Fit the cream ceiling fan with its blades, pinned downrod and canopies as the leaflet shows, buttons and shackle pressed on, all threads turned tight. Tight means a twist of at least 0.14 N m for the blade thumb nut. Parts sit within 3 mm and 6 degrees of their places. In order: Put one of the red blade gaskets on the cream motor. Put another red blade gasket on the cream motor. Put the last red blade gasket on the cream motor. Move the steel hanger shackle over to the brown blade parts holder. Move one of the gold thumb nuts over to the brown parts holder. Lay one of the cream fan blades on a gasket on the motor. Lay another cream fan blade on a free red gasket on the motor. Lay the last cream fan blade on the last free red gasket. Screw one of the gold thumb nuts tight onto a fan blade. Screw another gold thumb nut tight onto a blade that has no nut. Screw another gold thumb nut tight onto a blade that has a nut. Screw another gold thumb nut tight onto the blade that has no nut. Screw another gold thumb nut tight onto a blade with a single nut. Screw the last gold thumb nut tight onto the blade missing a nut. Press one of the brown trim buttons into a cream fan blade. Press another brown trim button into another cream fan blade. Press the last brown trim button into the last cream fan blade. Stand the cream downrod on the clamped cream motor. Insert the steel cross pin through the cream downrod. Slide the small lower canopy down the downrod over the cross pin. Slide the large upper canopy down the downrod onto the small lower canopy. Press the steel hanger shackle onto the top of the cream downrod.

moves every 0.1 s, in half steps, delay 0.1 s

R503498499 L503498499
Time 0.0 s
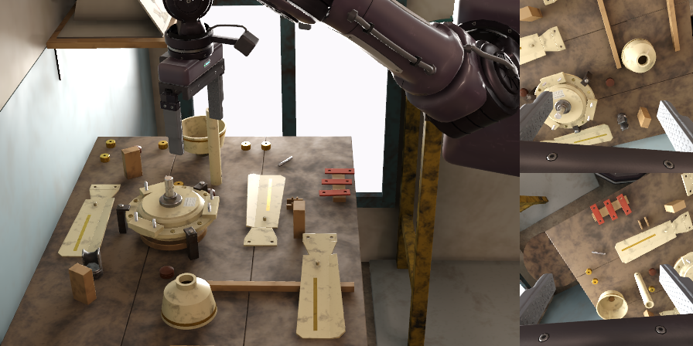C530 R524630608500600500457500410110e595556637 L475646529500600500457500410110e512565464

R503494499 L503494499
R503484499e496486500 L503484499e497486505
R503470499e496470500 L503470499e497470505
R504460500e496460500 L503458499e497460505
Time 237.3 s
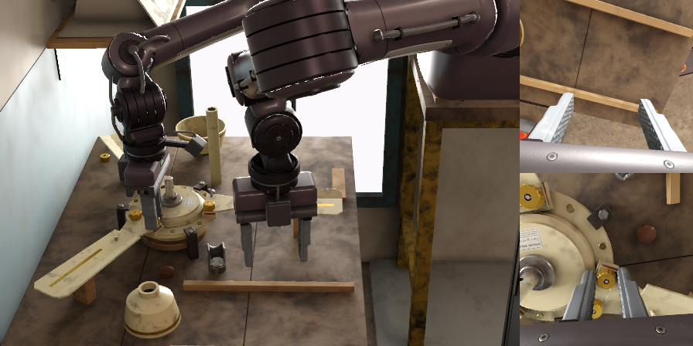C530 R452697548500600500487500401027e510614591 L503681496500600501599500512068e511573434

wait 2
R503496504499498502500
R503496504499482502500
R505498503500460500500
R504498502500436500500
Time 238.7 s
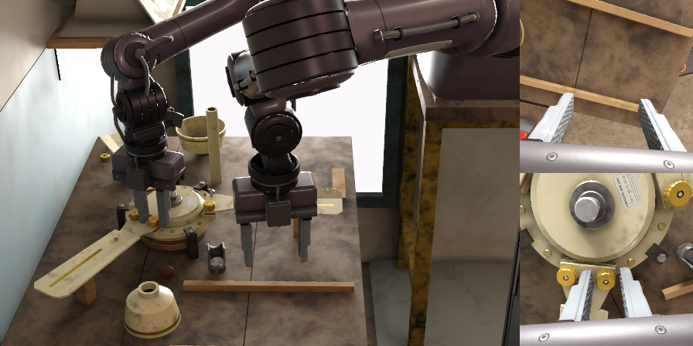C530 R452697548500600499595500469027e508610593 L503681496500600501599500512068e511573434

R504498502500484500500
hold
hold
hold
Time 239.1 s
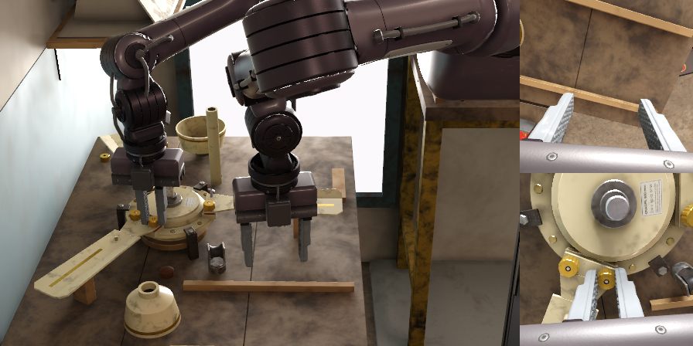C530 R452697548500600500599500487017e508609592 L503681496500600501599500512068e511573434

hold
R504498502500526500500
R504498502500554500500
R504498502500580500500
R504498502500594500500
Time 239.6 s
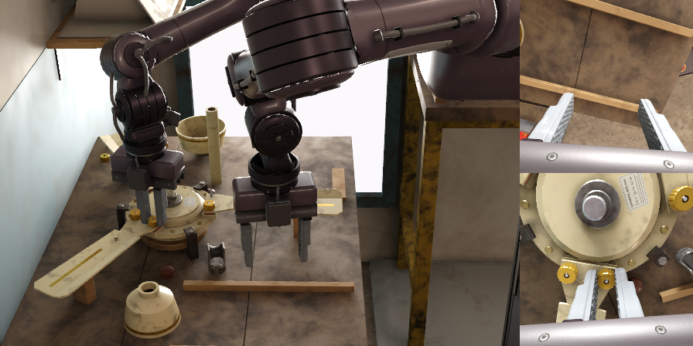C530 R452697548500600500592500461017e508610592 L503681496500600501599500512068e511573434

R504498502500464500500
hold
hold
hold
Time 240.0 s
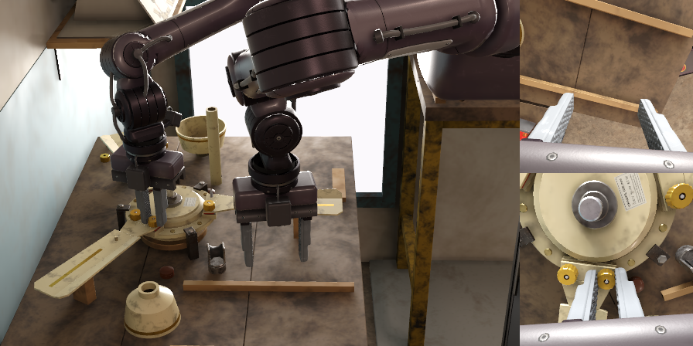C530 R452697548500600500594500466017e508610592 L503681496500600501599500512068e511572434

hold
R504498502500498500511
hold
hold
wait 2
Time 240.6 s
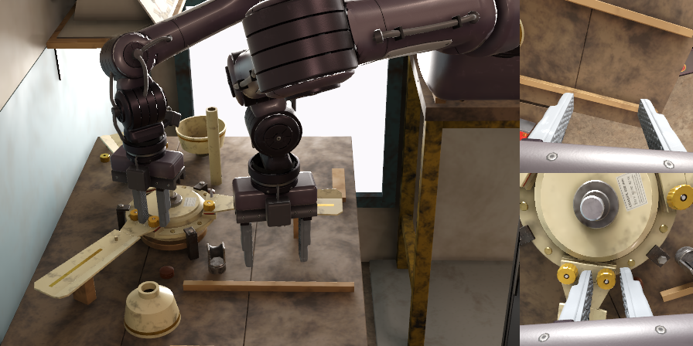C530 R452697548500600500594500467028e508610592 L503681496500600501599500512068e511573434

hold
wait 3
R504496502e498502499 Le500504500
Re496508503 L502496501e503508499
Re496514503 Le505510496
